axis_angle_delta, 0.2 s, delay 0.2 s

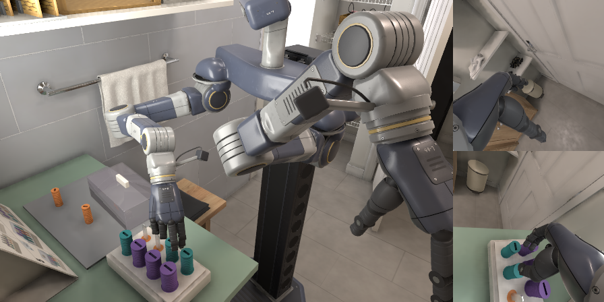R 437 103 148, 1 3 -100, 43 90 3, 35, tips 15 22 124, 24 72 125, 6 72 125, -10 41 65, -22 39 60. L 420 548 455, -1 0 -100, -26 -97 0, 96, tips 15 12 123, 21 -106 124, 4 -106 125, -13 -107 122, -28 -104 102. Base. Camera 725 605 736, -57 -64 -51, -76 65 3

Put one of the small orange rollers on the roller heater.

right position: 3.1 -9.6 0.7; rotation: -0.03 0.03 -1.00 11.3; gripper: 2.8; thumb: 0.0 0.1 0.1; index: 0.0 -0.1 0.0; middle: 0.0 -0.1 0.0; ring: 0.0 -0.1 0.1; little: 0.0 0.0 0.1
left position: 0.0 -0.2 0.1; rotation: 1.00 -0.02 -0.04 0.1
base: 0.0 0.0 0.0
